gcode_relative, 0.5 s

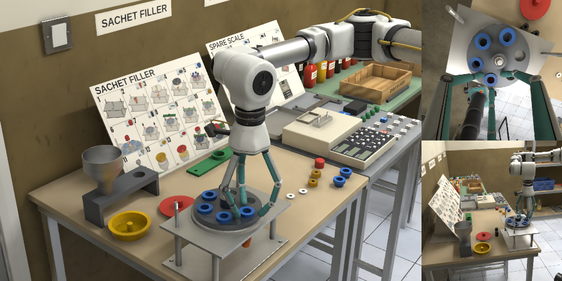R 470 -250 140, 0 0 -100, -64 -76 0, 44, tips 0 -27 200, 26 15 199, -24 14 199. Base. Camera 371 715 776, 16 -88 -44, -98 -18 -1

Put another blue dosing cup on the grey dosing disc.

G91 G1 X-20.0 Y-34.7 Z27.6 A0.0 B0.0 C0.0 S47.0
M100 (thumb) 0.0 -2.2 0.0
M100 (index) -1.2 -0.2 0.2
M100 (middle) -2.3 1.0 0.0
